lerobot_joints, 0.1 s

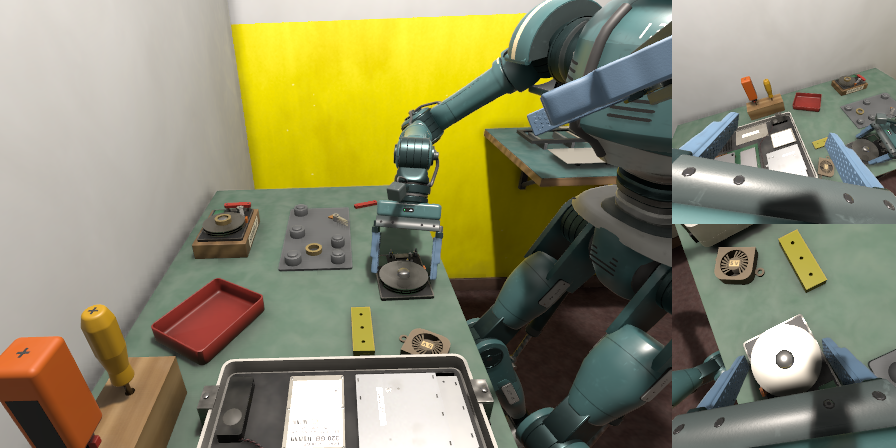R joints 44 33 -65 111 -128 69 3, 423 -22 32, 22 45 -86, 90 -44 0, 93. L joints 16 85 14 136 -98 58 6, 432 268 381, 81 -36 -46, -54 -78 -33, 110. Torso joints 388. Base. Camera 657 532 461, -17 -86 -49, -98 22 -3
{"right_j1.pos": 44.0, "right_j2.pos": 33.1, "right_j3.pos": -64.9, "right_j4.pos": 111.2, "right_j5.pos": -127.7, "right_j6.pos": 69.2, "right_j7.pos": 2.6, "right_grip.pos": 85, "left_j1.pos": 16.3, "left_j2.pos": 84.9, "left_j3.pos": 14.0, "left_j4.pos": 135.6, "left_j5.pos": -98.0, "left_j6.pos": 57.7, "left_j7.pos": 6.1, "left_grip.pos": 100, "t1.pos": 388.2, "forward.pos": 0.0, "left.pos": 0.0, "turn_left.pos": 0.0}

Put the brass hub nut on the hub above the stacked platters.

{"right_j1.pos": 44.0, "right_j2.pos": 33.1, "right_j3.pos": -64.8, "right_j4.pos": 111.3, "right_j5.pos": -127.6, "right_j6.pos": 69.3, "right_j7.pos": 2.6, "right_grip.pos": 85, "left_j1.pos": 16.3, "left_j2.pos": 84.9, "left_j3.pos": 14.0, "left_j4.pos": 135.6, "left_j5.pos": -98.0, "left_j6.pos": 57.7, "left_j7.pos": 6.1, "left_grip.pos": 100, "t1.pos": 388.2, "forward.pos": 0.0, "left.pos": 0.0, "turn_left.pos": 0.0}
